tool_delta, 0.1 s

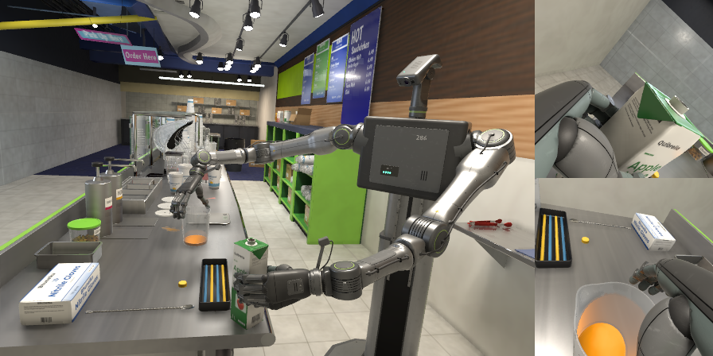R -277 427 1314, 21 97 -11, -46 0 -89, 114, tips 18 -29 138, 25 141 138, 5 141 139, -15 142 134, -33 138 111. L -17 421 797, -69 25 68, 70 0 71, 61, tips 18 -17 148, 25 -95 149, 5 -96 149, -14 -96 145, -33 -106 130. Camera 559, 1 19 98, 100 -6 0

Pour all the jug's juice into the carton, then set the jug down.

R501500515500500499500t500505502i500494504m500495504r500494504l500495504 L500500500500500500485t503466493i499519497m500510498r500504499l500499500
